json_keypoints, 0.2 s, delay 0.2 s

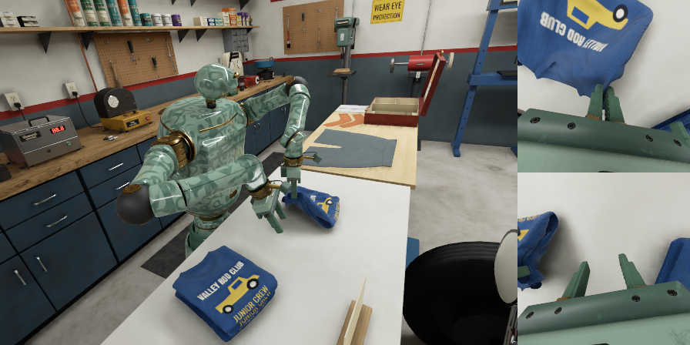R 505 -222 125, 33 20 -92, 23 -96 -13, 50. L 479 -42 117, 1 -3 -100, 37 -93 3, 6. Base. Camera 790 -806 631, -46 77 -45, 88 47 -8
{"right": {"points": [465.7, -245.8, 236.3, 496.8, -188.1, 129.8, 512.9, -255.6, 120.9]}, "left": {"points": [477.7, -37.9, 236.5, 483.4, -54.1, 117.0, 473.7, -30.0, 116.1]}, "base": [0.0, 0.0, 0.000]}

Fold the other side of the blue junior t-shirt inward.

{"right": {"points": [465.1, -231.6, 226.2, 511.0, -157.5, 137.2, 538.0, -217.7, 126.2]}, "left": {"points": [506.5, -29.3, 259.8, 512.8, -41.4, 140.2, 502.8, -24.1, 139.6]}, "base": [0.0, -0.2, 0.000]}
